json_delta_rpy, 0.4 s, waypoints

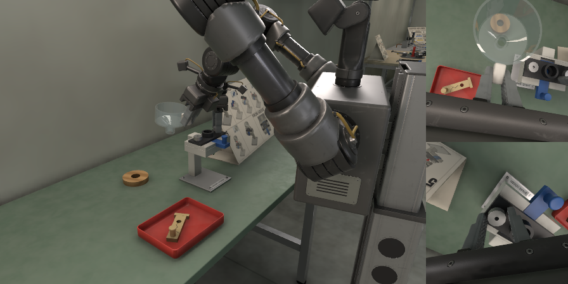R 445 -77 188, 0 0 -100, -58 82 0, 35. L 448 131 277, 53 -13 -84, -24 -97 0, 15. Camera 40 915 570, 36 -85 -38, -92 -39 0

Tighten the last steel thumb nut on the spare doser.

{"right": {"position": {"x": -0.3, "y": 0.1, "z": 0.1}, "rotation": {"roll": 0.0, "pitch": 0.0, "yaw": 17.4}}, "left": {"position": {"x": -0.2, "y": -0.2, "z": 0.5}, "grip": 0.00}}
